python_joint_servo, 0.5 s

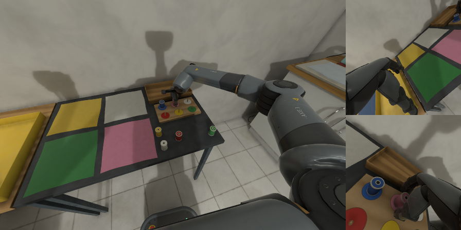R joints 69 49 -72 71 -122 53 -131, 699 -149 33, 0 -1 -100, 100 -6 0, 54, tips 16 11 123, 27 82 125, 6 82 125, -13 40 66. L joints -25 50 58 135 77 -96 5, 341 501 231, 0 0 -100, -100 0 0, 96, tips 17 13 122, 29 -106 123, 6 -107 125, -18 -107 121. Torso joints 616. Base. Head -12 48. Camera 127 -16 553, 65 -14 -74, -21 -98 0
right.servo_j([1.211, 0.863, -1.258, 1.240, -2.135, 0.928, -2.279])
right.gripper.move(0.054)
right.move_thumb(0.016, 0.011, 0.123)
right.move_index(0.027, 0.082, 0.125)
right.move_middle(0.006, 0.082, 0.125)
right.move_ring(-0.013, 0.040, 0.066)
left.servo_j([-0.439, 0.875, 1.019, 2.355, 1.340, -1.677, 0.084])
left.gripper.move(0.096)
left.move_thumb(0.017, 0.013, 0.122)
left.move_index(0.029, -0.106, 0.123)
left.move_middle(0.006, -0.107, 0.125)
left.move_ring(-0.018, -0.107, 0.121)
torso.move(0.616)
base.move(0.000, 0.000, 0.000)
head.move(-0.208, 0.839)

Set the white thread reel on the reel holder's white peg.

right.servo_j([1.250, 0.904, -1.240, 1.286, -2.098, 0.981, -2.293])
right.move_index(0.026, 0.081, 0.125)
head.move(-0.207, 0.839)
